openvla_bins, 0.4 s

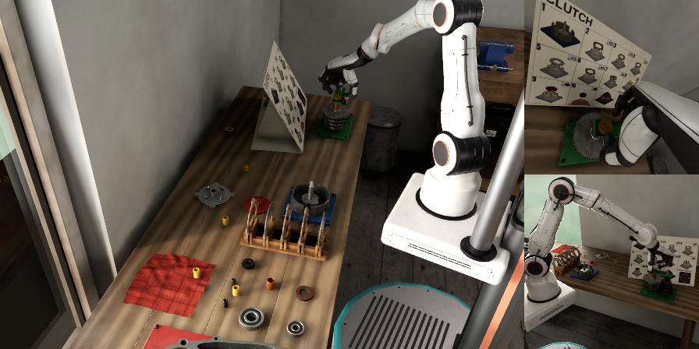R 283 -296 1865, -2 80 60, -76 -40 51, 26, tips 22 32 155, 24 97 156, 9 62 105, -14 57 94, -30 55 84. Base. Camera 1008, 1 -81 -59

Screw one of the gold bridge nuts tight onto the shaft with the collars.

112 140 111 128 128 128 45 129 129 127 128 130 128 128 128 128 128 128 128 128 128 128 128 128 128
